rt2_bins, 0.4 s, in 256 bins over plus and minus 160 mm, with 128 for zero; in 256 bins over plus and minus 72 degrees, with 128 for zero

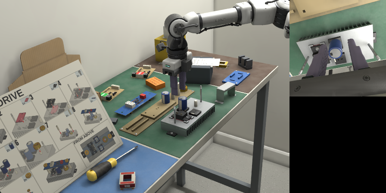R 691 186 105, 0 0 -100, 39 -92 0, 37. Base. Camera -306 831 697, 79 -41 -46, -49 -87 -7

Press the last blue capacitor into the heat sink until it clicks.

0 183 127 112 128 128 128 157 128 128 128
